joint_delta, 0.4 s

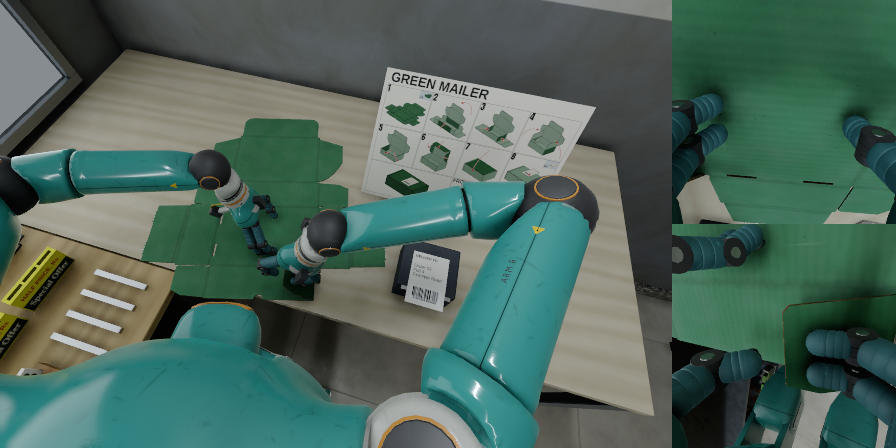R joints 91 57 -94 130 -107 45 3, 315 -30 46, -3 43 -90, 5 -90 -43, 27, tips 0 -22 129, 12 21 130, -12 22 131. L joints 82 45 -78 102 -97 63 77, 430 22 21, -3 -31 -95, 100 6 -4, 81, tips 0 50 145, 12 -49 147, -12 -48 147. Torso joints 463. Base. Camera 99 -154 706, 47 3 -88, 8 -100 1

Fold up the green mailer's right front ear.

R519391485449474596573499t500500500i500500501m500499500 L491497492501476487511497t500500501i500507502m500500500 T499 B500500500
